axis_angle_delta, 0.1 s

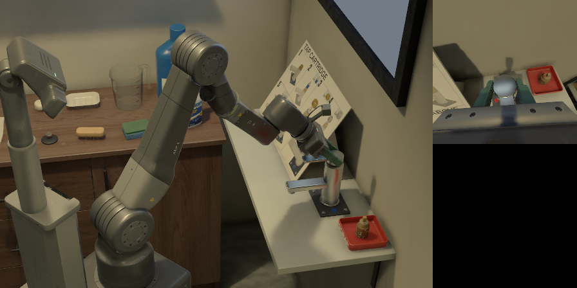R 646 -255 1033, 49 -53 -69, -74 -68 0, 45. Base. Camera -775 -910 2183, 64 49 -59, 61 -79 1

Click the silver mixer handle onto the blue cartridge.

position: -0.1 -0.1 -1.5; rotation: 0.75 0.66 0.00 2.0; gripper: 3.5
base: 0.0 0.0 0.0
